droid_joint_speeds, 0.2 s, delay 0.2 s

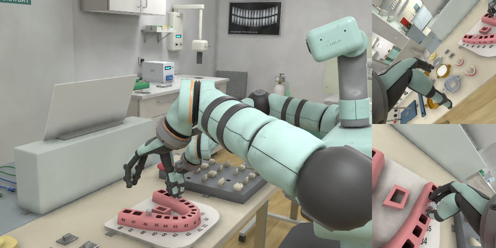R joints 102 34 -94 95 89 -96 142, 549 -32 61, 0 3 -100, 92 -39 -1, 22, tips 11 23 103, 21 59 105, 4 56 104. L joints 99 131 -68 137 123 -77 56, 348 373 266, 0 0 -100, -100 0 0, 81, tips 13 10 103, 18 -89 104, 3 -90 105. Torso joints 219. Base. Camera -63 947 556, 50 -84 -23, -86 -52 2

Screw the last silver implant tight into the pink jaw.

[-0.21, 0.45, 0.13, -0.01, -0.09, 1.76, -2.96, 0.70, -0.001, 0.005, -0.002, 0.000, 0.000, 0.000, -0.003, -0.013, -0.001, 0.01, 0.01, 0.00, -0.03, 0.03, 0.00, -0.04, 0.00, 0.000, 0.000, 0.000, 0.000, 0.000, 0.000, 0.000, 0.000, 0.000, -0.007, 0.000, 0.000, 0.00]
